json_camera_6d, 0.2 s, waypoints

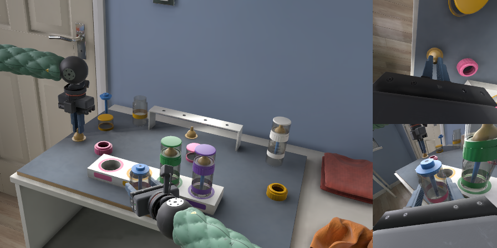R -122 161 991, -48 -22 85, 87 -17 46, 54. L -366 16 1266, -6 89 45, 93 22 -30, 11. Base. Camera 675, 6 -89 -45
{"right": {"position": [-0.122, 0.161, 0.991], "rotation": [-0.042, -0.961, -0.274, 0.874, -0.169, 0.455], "gripper": 0.054}, "left": {"position": [-0.366, 0.016, 1.266], "rotation": [0.362, -0.401, 0.841, 0.930, 0.216, -0.298], "gripper": 0.011}, "base": [0.000, 0.000, 0.000]}

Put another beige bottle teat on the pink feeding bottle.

{"right": {"position": [-0.122, 0.162, 0.991], "rotation": [-0.037, -0.960, -0.276, 0.874, -0.165, 0.457], "gripper": 0.050}, "left": {"position": [-0.311, 0.019, 1.191], "rotation": [0.362, -0.408, 0.838, 0.930, 0.217, -0.295], "gripper": 0.008}, "base": [0.000, 0.000, 0.001]}
